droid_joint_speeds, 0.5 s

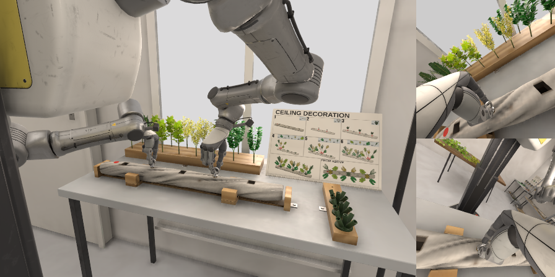R joints 53 37 -66 80 102 -86 -102, 555 -161 53, 0 -1 -100, -86 51 0, 2, tips 16 37 134, 17 63 136, 7 47 80, -11 43 71. L joints 21 21 -49 103 -3 -81 61, 580 98 53, 0 1 -100, -100 -5 0, 1, tips 16 -38 134, 17 -64 135, 7 -47 80, -11 -44 72. Torso joints 889. Base. Camera -234 -334 397, 93 24 -27, 24 -97 0

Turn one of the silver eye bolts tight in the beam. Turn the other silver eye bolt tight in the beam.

[-0.47, 0.40, 0.17, 0.72, -0.73, 1.16, 2.06, 0.98, 0.000, 0.000, 0.000, 0.000, 0.000, 0.000, 0.000, 0.000, 0.000, 0.000, 0.000, 0.000, 0.56, 0.67, -0.45, -0.01, 1.73, 1.08, -1.85, 0.98, 0.000, 0.002, 0.001, 0.000, 0.000, 0.000, 0.000, 0.000, 0.000, 0.000, 0.000, 0.000, 0.000, 0.000, 0.000, 0.000]
